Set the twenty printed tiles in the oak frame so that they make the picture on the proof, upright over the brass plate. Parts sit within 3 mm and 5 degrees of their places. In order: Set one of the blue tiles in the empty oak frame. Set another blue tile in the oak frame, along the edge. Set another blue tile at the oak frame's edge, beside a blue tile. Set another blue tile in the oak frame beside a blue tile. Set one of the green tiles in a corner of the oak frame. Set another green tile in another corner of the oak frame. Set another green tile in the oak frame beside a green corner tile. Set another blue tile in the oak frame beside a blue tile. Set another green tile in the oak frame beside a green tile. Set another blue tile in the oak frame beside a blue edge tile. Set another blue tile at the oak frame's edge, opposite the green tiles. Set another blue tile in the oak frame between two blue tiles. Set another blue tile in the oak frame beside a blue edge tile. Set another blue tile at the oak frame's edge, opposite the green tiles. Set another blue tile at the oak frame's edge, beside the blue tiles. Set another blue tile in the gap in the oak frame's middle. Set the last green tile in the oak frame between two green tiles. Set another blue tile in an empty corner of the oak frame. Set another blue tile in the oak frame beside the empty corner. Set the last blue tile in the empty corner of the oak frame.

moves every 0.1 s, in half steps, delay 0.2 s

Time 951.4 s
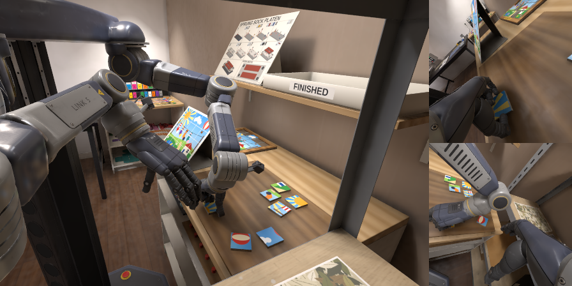C523 R476571350500600500596500473096t515488623i521606624m504606625r487607622l472604602e450527279 L501612388500600500539500408028t516483607i516423608m506457574r490460566l479461559e505532430

L499494502t501495499i501505499m500500497l501500497
L497488501m500500497r500500497
L497478501m500500497r500500497l501499498e504484501
L499472502500498500500t500495499m500500497l500500498
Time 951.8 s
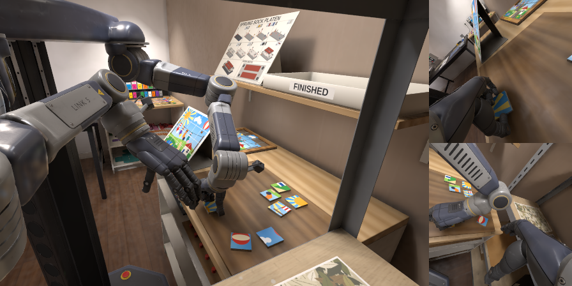C523 R476571350500600500596500473096t515488623i521606624m504606625r487607622l472604602e450527279 L501612388500600500539500408028t516483607i516423608m506456571r490460563l479461557e505532430

L500478504500490500500m500500497r500500497l500500498
L502490505500480500500
L506496507500466500500m500500497r500499498l500499498
L507496509500456500500
